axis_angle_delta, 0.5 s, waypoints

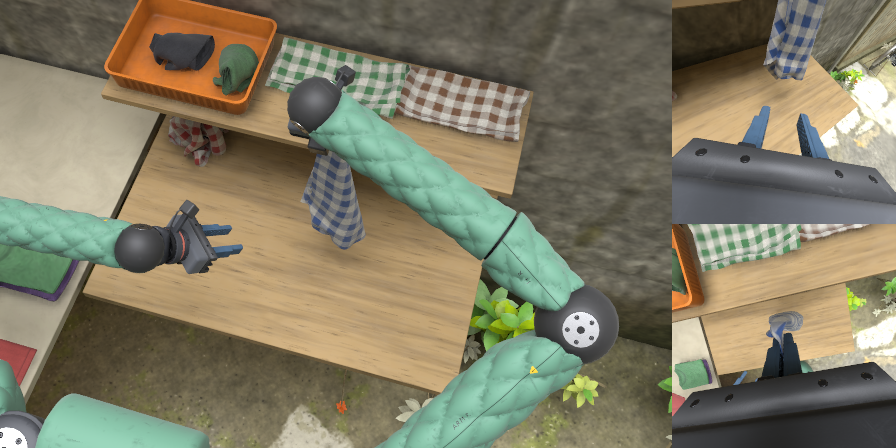R 723 -96 547, 34 0 -94, 1 -100 1, 2. L 584 70 322, 57 -55 -61, -69 -72 0, 39. Base. Camera -19 -317 1705, 45 12 -89, 28 -96 1

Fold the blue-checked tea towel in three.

right position: 0.0 0.0 0.0; gripper: 0.5
left position: 0.0 0.0 0.0
base: 0.0 0.0 0.0
